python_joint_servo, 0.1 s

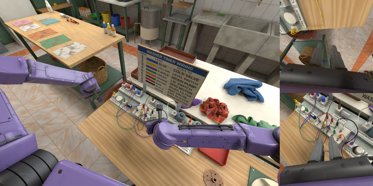R joints 84 23 73 122 7 79 63, 430 64 227, 59 35 -73, 51 -86 0, 18. L joints 142 52 4 109 71 52 -96, 484 455 206, 21 27 -94, -81 59 -1, 24. Torso joints 827. Base. Camera 123 25 800, 62 21 -76, 32 -95 0
right.servo_j([1.461, 0.400, 1.270, 2.126, 0.122, 1.381, 1.102])
right.gripper.move(0.018)
left.servo_j([2.484, 0.904, 0.062, 1.897, 1.239, 0.908, -1.670])
left.gripper.move(0.024)
torso.move(0.827)
base.move(0.000, 0.000, 0.000)

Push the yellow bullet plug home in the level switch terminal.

right.servo_j([1.461, 0.400, 1.270, 2.125, 0.123, 1.381, 1.102])
left.servo_j([2.509, 0.911, 0.038, 1.912, 1.233, 0.915, -1.676])
